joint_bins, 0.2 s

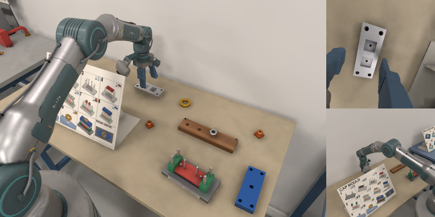R joints -28 64 56 2 66 -76, 647 343 61, -10 -2 -99, -97 -23 11, 75. Torso joints 246. Base. Camera 154 -426 758, 45 57 -69, 75 -66 -6

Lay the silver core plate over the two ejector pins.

129 128 129 128 127 127 214 128 128 128 128
